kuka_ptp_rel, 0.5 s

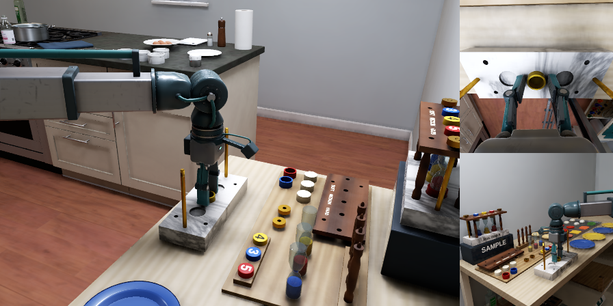R joints -36 88 114 114 0 -89 30, 602 407 53, 0 -1 -100, 10 -99 0, 42. Torso joints 692. Base. Camera 936 -220 488, -37 82 -43, 91 42 1

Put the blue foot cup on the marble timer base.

PTP_REL {A1 -0.73, A2 3.37, A3 14.5, A4 14.5, A5 0.25, A6 -3.29, A7 7.29}
